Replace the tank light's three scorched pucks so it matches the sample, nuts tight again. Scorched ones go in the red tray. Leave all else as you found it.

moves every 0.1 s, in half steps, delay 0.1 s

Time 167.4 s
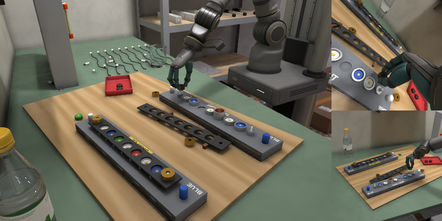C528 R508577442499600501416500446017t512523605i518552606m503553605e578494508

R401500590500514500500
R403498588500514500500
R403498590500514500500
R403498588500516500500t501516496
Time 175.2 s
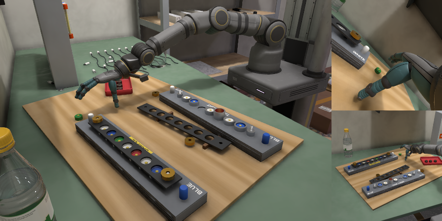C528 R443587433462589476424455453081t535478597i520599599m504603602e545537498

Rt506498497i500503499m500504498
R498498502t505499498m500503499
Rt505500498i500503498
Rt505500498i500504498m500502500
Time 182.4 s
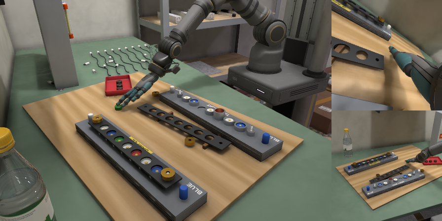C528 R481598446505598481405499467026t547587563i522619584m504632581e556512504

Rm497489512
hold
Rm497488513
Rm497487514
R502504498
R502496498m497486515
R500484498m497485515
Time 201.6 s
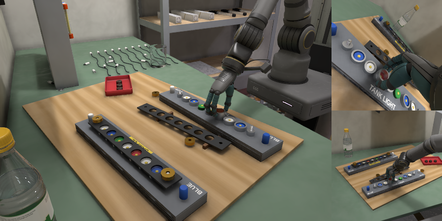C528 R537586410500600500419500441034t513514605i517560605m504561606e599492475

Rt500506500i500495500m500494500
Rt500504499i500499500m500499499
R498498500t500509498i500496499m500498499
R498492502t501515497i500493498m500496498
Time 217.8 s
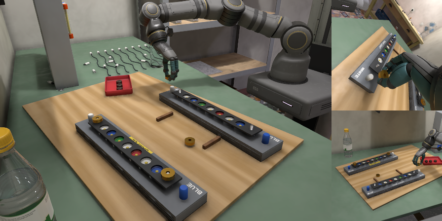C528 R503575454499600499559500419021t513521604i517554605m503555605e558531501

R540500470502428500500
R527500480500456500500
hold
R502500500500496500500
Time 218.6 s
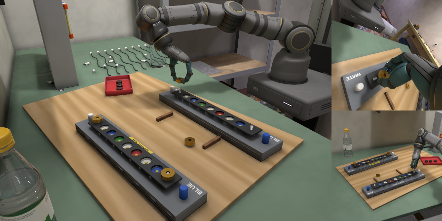C528 R510575449500600499590500456021t513521604i517554605m503555605e557533490

R500526502
R500524502
R500522500
R500520500
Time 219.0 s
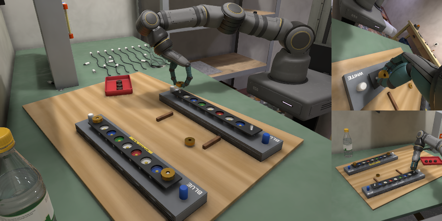C528 R511579449501600500590500456021t513521604i517554605m503555605e556535490

R500518500
R500514500e496512506
R500508500500504500500
R500504500500510500500
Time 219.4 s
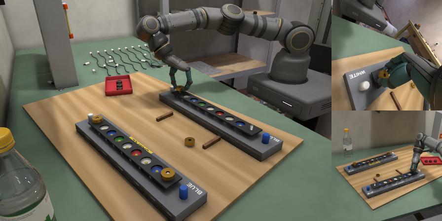C528 R511583449500600500590500456021t513521604i517554605m503555605e556536491

R500500500500518500500
R500500500500530500500
R500500500500554500500
R500500498500580500500
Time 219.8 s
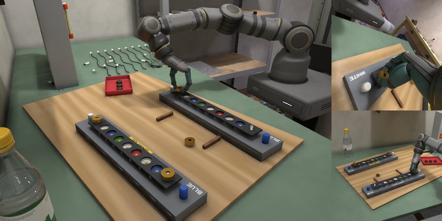C528 R511583449501600500585500448021t513521604i517554605m503554605e556536495

R500500498500602500500
R500500498500616500500
R500500498500622500500
R500500498498624500500
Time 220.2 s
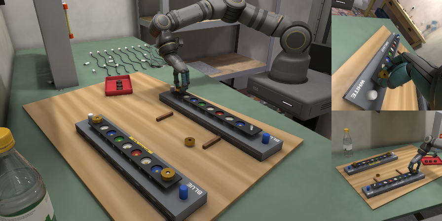C528 R511583448500600501543501410021t513521604i517554605m503554605e563526510

R500502498498624500500
R498502498498622502500
R498502498500612500500
R498502500500598500500
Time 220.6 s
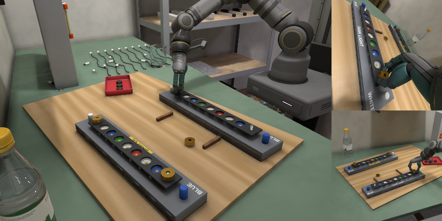C528 R510583448501600500467500406021t512521604i517554605m503554605e577509515

R498502500500584500500
R498502500500576502500
R498502500502570502500
R498500500502568500500
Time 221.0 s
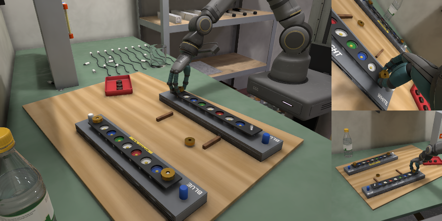C528 R510584448501600499421500438021t512521604i517554605m503555605e587496499

R498500500500566500500
R498500500500568500500
R500500500500574500500
R498500500502580500500e512506435
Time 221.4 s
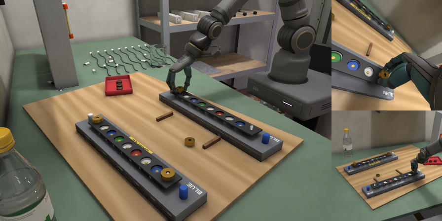C528 R510584448501600499403500476021t512521604i518554605m503555605e594492483

R498500500504594500500
R496500500504606500500
R496500500504616502500
R496500500504620502500
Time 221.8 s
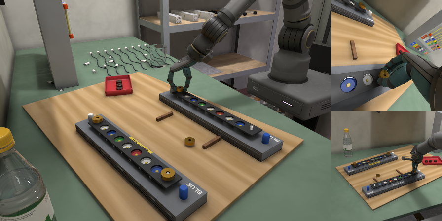C528 R510584448501600498405501532021t513521604i518555605m503555605e595494472

R498500500504622500500
R498500500502624500500
R500500500502624498500
R500500500502622498500
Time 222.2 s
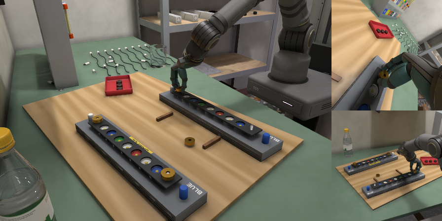C528 R509583449499600499454501589021t512520605i517554605m503554605e588504460

R500500500502622498500
R502500500502616500500
R502500498500580498500
R502500498500538498500
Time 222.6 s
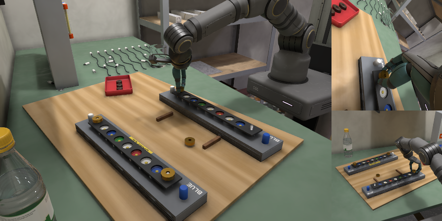C528 R509584449499600500528500596021t511521604i517554605m503555605e575520455

hold
hold
hold
R502498498500496500500t501507498i500496499m500498499
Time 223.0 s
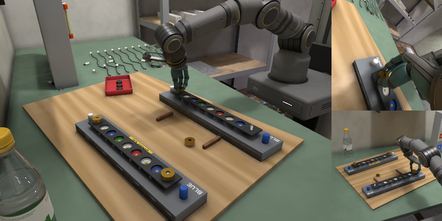C528 R510584449499600500544500590021t512521605i517554605m503555605e571524456

R502498498500492500500t499500500i500499500m500499500
R502498498500482500500t500499500i500501500m500501500
R502498500500468500500t500498500i500501500m500502500
R500498498500434500500t500498500i500502500m500503500
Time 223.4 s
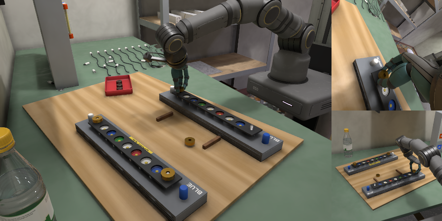C528 R510583449499600500540500592023t512520605i518555606m503555605e573523455

R500498500500402500500t499497500i500502500m500503500e561422509
R500498500500382500500t500496500i500505500m500505500
R500500498500378500500t500498500
R500500498500378500500t501500500m501503500
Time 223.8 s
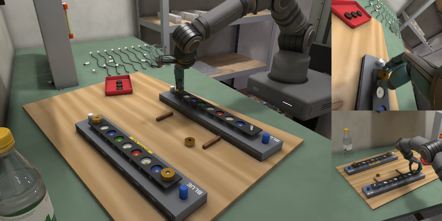C528 R510583449500600500489500599030t512517605i518559606m503559605e582511456

R500500498500380500500m501501500
R500500500500380500500
R500500500500380502500
R502500500500384500500
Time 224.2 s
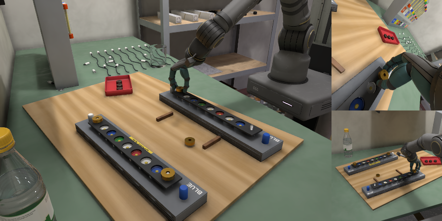C528 R510583448500600500423500564033t512516605i518562606m503562605e593498465

R502500500498390500500
R500500500498402500500
R498500500498412500500
R498500500500424500500
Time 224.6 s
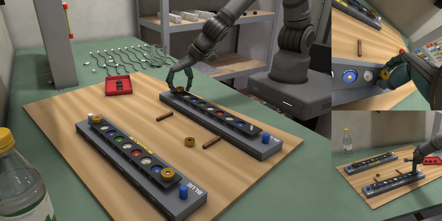C528 R510584448501600500400501499033t512517605i518562606m504562605e596493477

R498500502500430500500
R498500500498434500500
R498498500498434500500
R498498498498432498500e454534601
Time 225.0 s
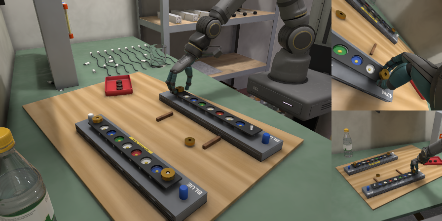C528 R511584448500600501411501455033t512517605i518562606m504562605e592493489

R498498498498430498500
R498496500498422498500
R498496502498414498500
R500498502498400498500
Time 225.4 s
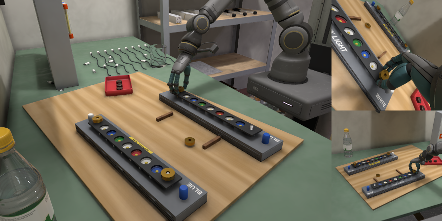C528 R511584448500600501439501421033t512517605i518562606m504562605e583500506

R500500502498388498500
R500502502498380500500
R500502500500378500500
R500502500500380500500
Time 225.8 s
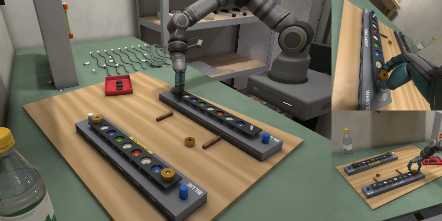C528 R511583448500600500501500400033t512517605i518562606m504562605e571516516

R502500500502380500500
R502500502502380500500
R502498502502386500500
R502498500502420498500
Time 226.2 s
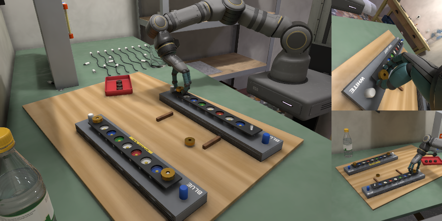C528 R510583449500600500569500428033t512517605i518562606m504562605e559531503

hold
hold
hold
hold
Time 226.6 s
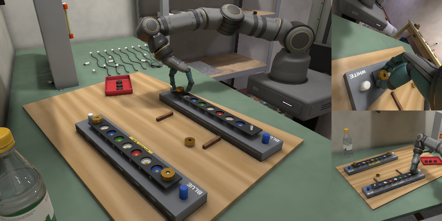C528 R511583449501600500590499456033t512517605i518562606m504562605e556536491

R500498500500504502500t500503500i500496500m500497500
R498498500500508500500t500506500i500494500m500495500
R498498500500518500500i500494500m500495500
R500500498500530500500t501500500i500494500m500495500
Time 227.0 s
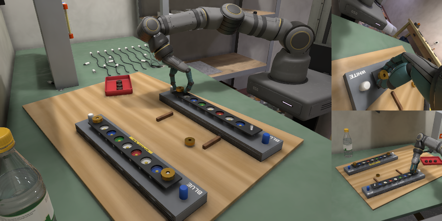C528 R511583449500600500589500454028t512519605i518559606m504560605e556535492

R500500500500556500500t500499500m500495500
R500500500500580500500i500499500m500495500
R500500500500602500500i500500499m500495500e542446600
R500500500500616500500t501505499i500495498m500499499
